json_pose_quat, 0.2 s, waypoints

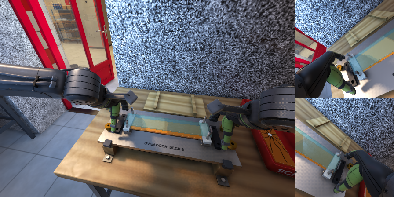R 407 -172 98, 1 0 -100, 100 1 1, 96, tips 16 -13 123, 24 106 124, 7 107 125, -10 40 66, -21 39 59. L 407 181 97, 0 0 -100, -100 1 0, 96, tips 15 12 123, 24 -105 125, 6 -106 125, -10 -40 66, -22 -39 60. Base. Camera 107 16 429, 79 15 -59, 18 -98 0
{"right": {"position": [0.407, -0.172, 0.098], "rotation": [0.003, 0.703, 0.711, 0.001], "gripper": 0.096, "thumb": [0.016, -0.013, 0.123], "index": [0.024, 0.106, 0.124], "middle": [0.007, 0.107, 0.125], "ring": [-0.010, 0.040, 0.066], "little": [-0.021, 0.039, 0.059]}, "left": {"position": [0.407, 0.181, 0.097], "rotation": [0.001, -0.704, 0.710, 0.001], "gripper": 0.096, "thumb": [0.015, 0.012, 0.123], "index": [0.024, -0.105, 0.125], "middle": [0.006, -0.106, 0.125], "ring": [-0.010, -0.040, 0.066], "little": [-0.022, -0.039, 0.060]}, "base": [0.000, 0.000, 0.000]}

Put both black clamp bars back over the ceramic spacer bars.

{"right": {"position": [0.406, -0.171, 0.088], "rotation": [0.002, 0.705, 0.709, 0.004], "little": [-0.021, 0.040, 0.059]}, "left": {"position": [0.405, 0.182, 0.087], "rotation": [-0.003, -0.704, 0.710, 0.004], "thumb": [0.015, 0.013, 0.123], "index": [0.024, -0.106, 0.125]}}
